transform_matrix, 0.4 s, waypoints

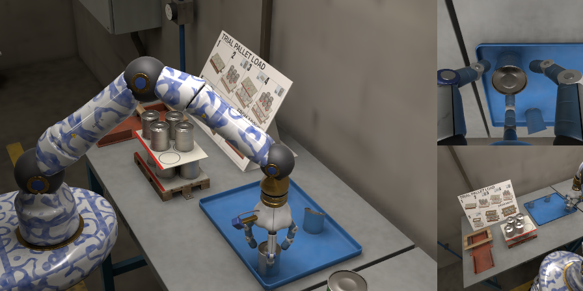R 494 -306 65, -1 1 -100, 50 86 0, 67, tips 0 -42 146, 36 21 146, -36 21 147. Base. Camera -111 -1189 1048, 39 74 -55, 89 -46 1
matrix: -0.864 0.503 -0.008 0.494 0.503 0.864 0.008 -0.306 0.011 0.002 -1.000 0.065; gripper: 0.067; thumb: 0.000 -0.042 0.146; index: 0.036 0.021 0.146; middle: -0.036 0.021 0.147
base: 0.000 0.000 0.000

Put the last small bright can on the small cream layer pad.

matrix: -0.863 0.505 -0.009 0.494 0.505 0.863 0.000 -0.306 0.008 -0.004 -1.000 0.065; gripper: 0.046; thumb: 0.000 -0.034 0.145; index: 0.026 0.015 0.144; middle: -0.025 0.014 0.145
